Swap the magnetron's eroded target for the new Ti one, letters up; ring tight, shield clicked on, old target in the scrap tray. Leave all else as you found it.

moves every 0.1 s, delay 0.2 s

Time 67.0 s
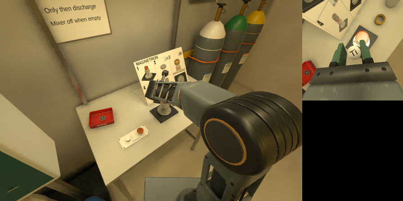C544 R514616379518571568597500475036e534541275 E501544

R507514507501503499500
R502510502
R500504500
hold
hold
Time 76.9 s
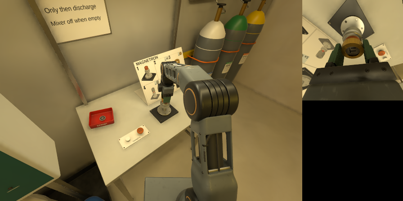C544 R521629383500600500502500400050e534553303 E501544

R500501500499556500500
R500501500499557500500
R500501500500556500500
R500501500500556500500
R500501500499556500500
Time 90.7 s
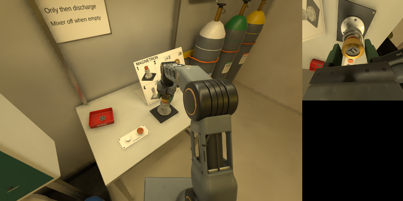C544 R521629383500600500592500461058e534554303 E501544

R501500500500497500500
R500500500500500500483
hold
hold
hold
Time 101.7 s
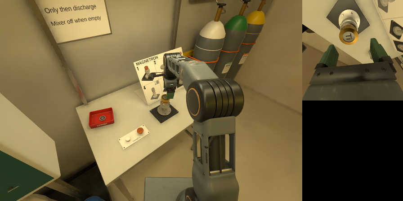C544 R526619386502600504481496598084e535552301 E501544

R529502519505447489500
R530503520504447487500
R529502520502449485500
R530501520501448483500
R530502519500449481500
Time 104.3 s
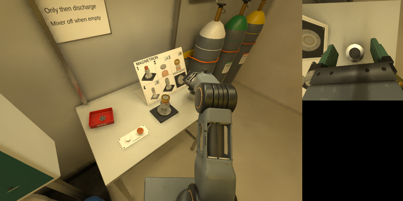C544 R579638421547571552574500433084e548567317 E501544

R500525500
R500526500
R500525500
R500520500
R500515500
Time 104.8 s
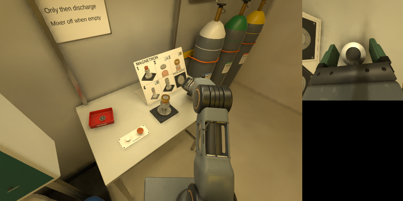C544 R579649421547571552574500433078e548571321 E501544

R500508499
hold
hold
R500499500500500500467
hold
hold
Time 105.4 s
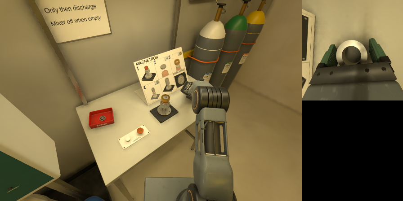C544 R579655420547571552574500433078e548574323 E501544

hold
hold
hold
hold
hold
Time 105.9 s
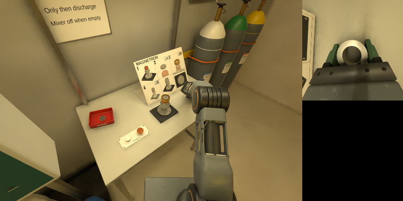C544 R579655420547571552574500433059e548574323 E501544

R500491500
R499480500
R496465498
R493455495
R491449494
R490447493
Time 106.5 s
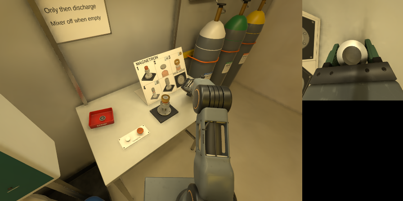C544 R578647420547571552574500433059e547570320 E501544

R484449490500499500500
R477454486500497500500
R468463481500495500500
R461473477500493500500
R456484474500491500500
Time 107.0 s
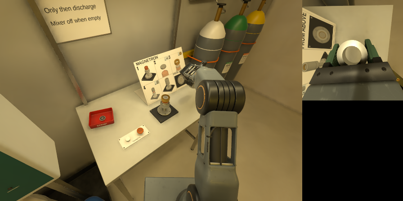C544 R571620415546571553575500434059e544557308 E501544

R454493473499490500500
R453498472499490500500
R453500472500490500500
R452502471500490500500
R453502472500490500500
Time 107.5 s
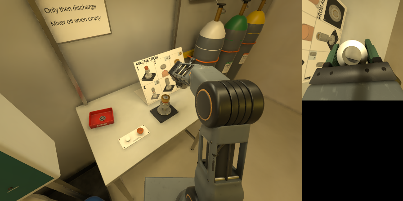C544 R548612402537571560585500448059e538547292 E501544

R459503476500491501500
R467506481499492501500
R479511488
R490514495500498500500
R497510499
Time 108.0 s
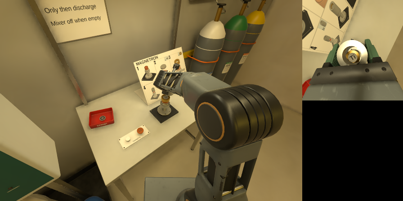C544 R525614388527571566593500463059e534543282 E501544

hold
hold
R500504499
R501509499
R501512499
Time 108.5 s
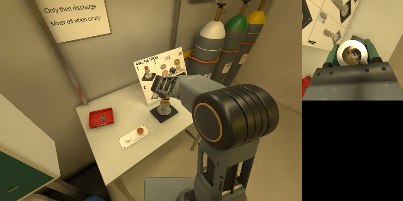C544 R523618387525571566593500464059e533543282 E501544

R500514500
R500517500
R500518500
R500516499
R500512499
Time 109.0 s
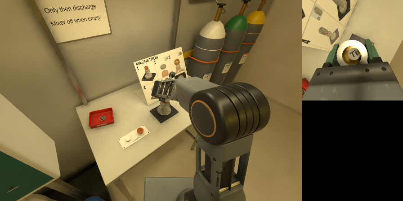C544 R523625387525571566593500464059e533544285 E501544

R500509499
R500507500
R500507500
R500507500
R501508500
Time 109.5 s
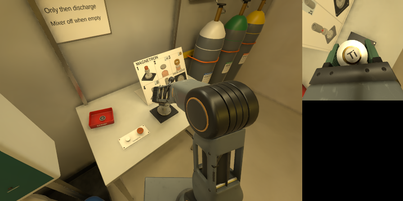C544 R523631387525571566593500464059e531546288 E501544

R501511501
hold
R501511501
hold
hold
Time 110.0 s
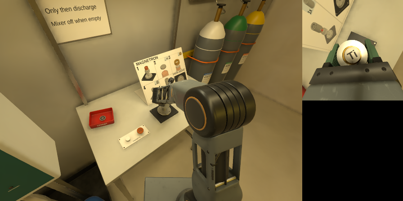C544 R522632387525570566593500464059e531546290 E501544

R501507501
R501503500
R500499500
R500495500
hold
hold
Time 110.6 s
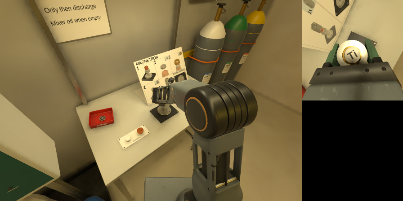C544 R523632387525570566593500464059e531546288 E501544

R500497500499500500510
R500499500499500500526
R500500500
hold
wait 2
R501501499500500500500
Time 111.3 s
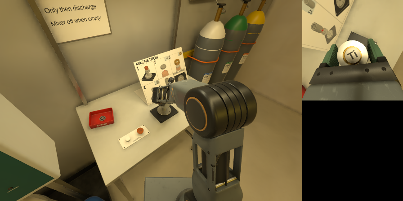C544 R522632387525571566593500464076e531546289 E501544

R500499499
R499493497
R498484495
R497472491
R495463488
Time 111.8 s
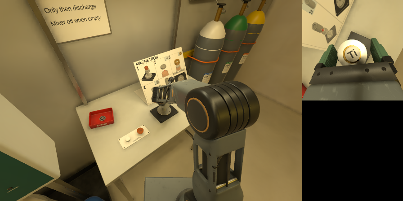C544 R522630386525571566593500464085e532545288 E501544

R494460486
R495462487
R497471491
R498480494
R499491497
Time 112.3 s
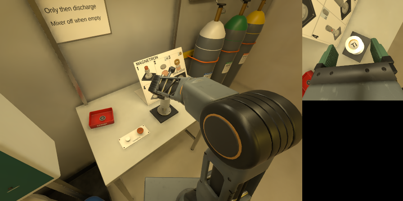C544 R520611380525571566593500464085e535541275 E501544

hold
hold
R500500501
hold
hold
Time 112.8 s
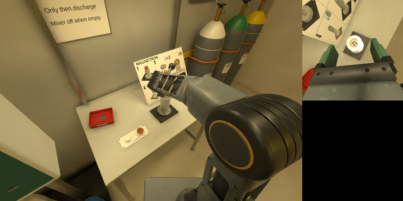C544 R519607378525571566593500464085e536540272 E501544

hold
hold
hold
hold
hold
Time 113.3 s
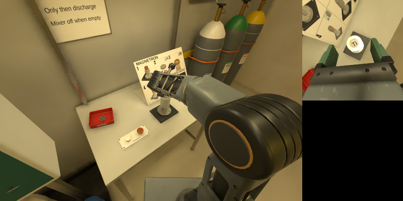C544 R519607379525571566593500464085e536540272 E501544

done
